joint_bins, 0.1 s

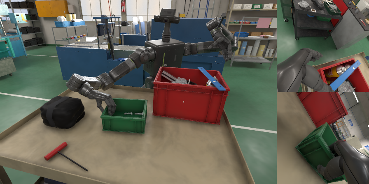R joints 3 63 46 67 102 -102 -92, 350 -619 40, 41 8 -91, 44 85 28, 14, tips 15 33 123, 18 62 125, 4 61 124, -13 62 121, -29 64 109. L joints 106 35 -60 116 74 -92 143, 464 27 298, 28 -79 -55, -75 -54 39, 96, tips 15 12 123, 21 -106 124, 4 -106 125, -13 -107 122, -28 -104 102. Torso joints 245. Camera 1015 -834 499, -77 45 -44, 51 86 0

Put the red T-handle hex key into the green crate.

128 128 128 128 128 128 128 50 128 128 129 128 129 129 128 128 128 128 128 128 128 128 128 128 128 128 128 128 128 128 255 128 128 128 128 128 128 128 128 128 128 128 128 128 128 128 128
